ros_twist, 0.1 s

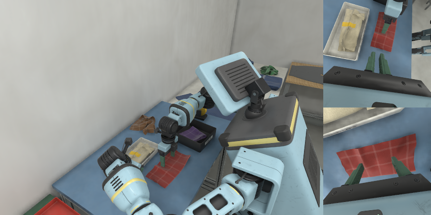R 456 141 44, -1 2 -100, -4 -100 -2, 80. L 480 340 140, -1 -64 -77, -100 0 0, 13. Base. Camera 37 838 821, 47 -72 -50, -84 -54 -1

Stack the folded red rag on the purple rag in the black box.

right_twist: {linear: {x: -0.003, y: 0.006, z: -0.062}, angular: {x: 0.00, y: 0.00, z: 0.00}}
right_gripper: {position: 0.080}
left_twist: {linear: {x: 0.000, y: 0.000, z: 0.000}, angular: {x: 0.00, y: 0.00, z: 0.00}}
left_gripper: {position: 0.013}
cmd_vel: {linear: {x: 0.000, y: 0.000}, angular: {z: 0.00}}
